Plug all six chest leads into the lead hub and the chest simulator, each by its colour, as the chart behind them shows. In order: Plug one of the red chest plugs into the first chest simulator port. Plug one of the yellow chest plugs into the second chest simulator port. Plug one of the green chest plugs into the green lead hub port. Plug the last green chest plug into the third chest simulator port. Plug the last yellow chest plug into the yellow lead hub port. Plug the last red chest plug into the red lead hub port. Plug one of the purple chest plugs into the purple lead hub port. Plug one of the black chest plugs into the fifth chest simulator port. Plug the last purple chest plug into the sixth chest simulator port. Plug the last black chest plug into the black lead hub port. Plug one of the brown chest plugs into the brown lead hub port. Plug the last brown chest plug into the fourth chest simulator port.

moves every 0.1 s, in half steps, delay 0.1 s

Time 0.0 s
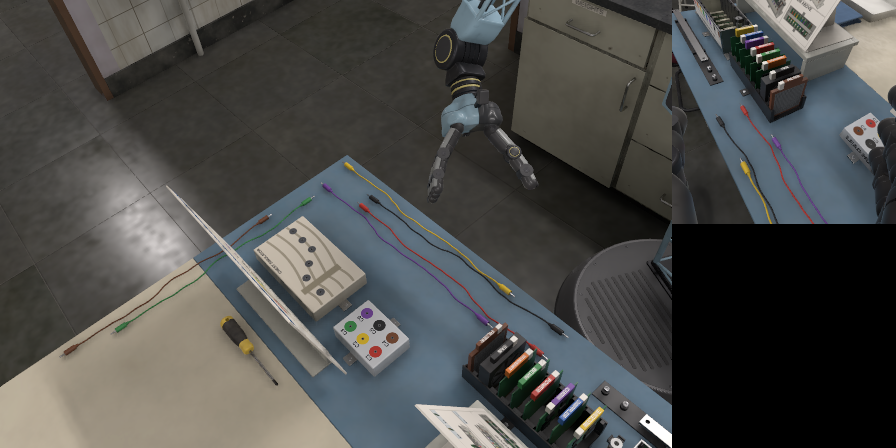C550 R543716450504545411401492492152t500408676i530590678m500590678r470590678e603587513

hold
Ri500503499r500503499
Ri500513494r500513494
Ri500520490r500520490
Ri500527483r500527483
Ri500521485r500521485
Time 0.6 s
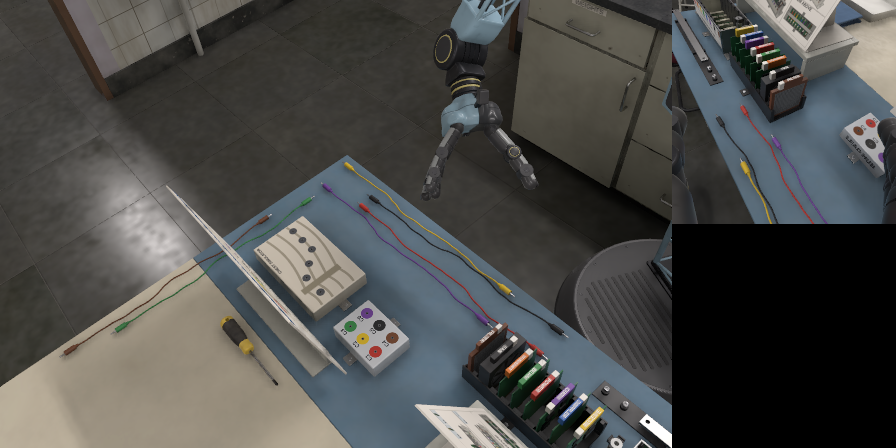C550 R543716450504545411401492492152t500408676i530606671m500590678r470606671e603587513

Ri500513489r500513489
Ri500507494r500507494
hold
hold
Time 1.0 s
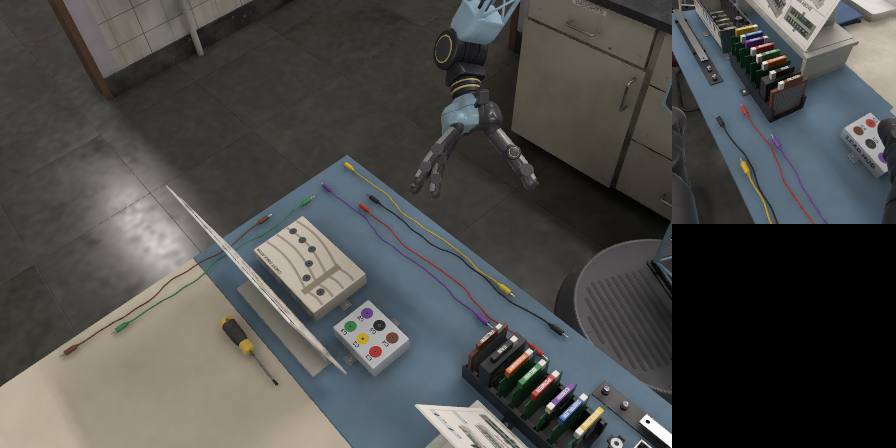C550 R543716450504545411401492492152t500407676i530624657m500590678r470624657e603587513

R500492500t500504500m500497500
R500482500t500507500m500493500
R502480500t500510500m500490500
Rt500510499m500490499
